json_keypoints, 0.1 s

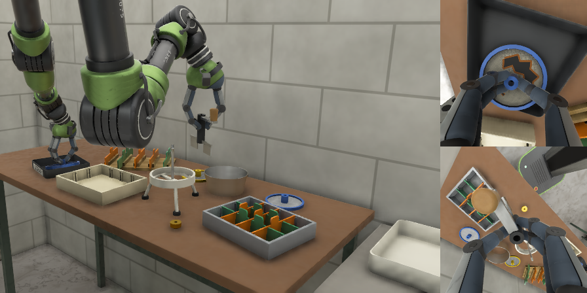R 432 8 301, -2 2 -100, -89 46 3, 6, tips 0 -11 145, 12 12 145, -12 12 145. L 294 741 44, -13 -4 -99, 96 24 -14, 10, tips 0 13 143, 12 -14 145, -12 -14 144. Base. Camera -127 -809 497, 58 77 -25, 80 -59 3
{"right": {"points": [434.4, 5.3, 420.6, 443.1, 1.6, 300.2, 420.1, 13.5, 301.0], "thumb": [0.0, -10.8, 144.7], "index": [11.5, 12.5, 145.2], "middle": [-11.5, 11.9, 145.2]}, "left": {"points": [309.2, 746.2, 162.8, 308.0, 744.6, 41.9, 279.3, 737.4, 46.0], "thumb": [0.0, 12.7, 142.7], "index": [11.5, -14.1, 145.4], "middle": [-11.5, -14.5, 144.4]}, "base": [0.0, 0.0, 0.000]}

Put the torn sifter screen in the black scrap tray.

{"right": {"points": [434.6, 6.3, 420.5, 440.6, 3.8, 300.2, 422.8, 13.0, 300.8], "thumb": [0.0, 17.1, 127.8], "index": [11.5, -13.5, 130.3], "middle": [-11.5, -13.2, 132.2]}, "left": {"points": [308.3, 742.1, 151.7, 302.2, 739.5, 31.5, 283.0, 734.7, 34.2], "thumb": [0.0, -15.3, 126.7], "index": [11.5, 9.6, 133.8], "middle": [-11.5, 10.5, 134.4]}, "base": [0.2, -0.1, 0.000]}
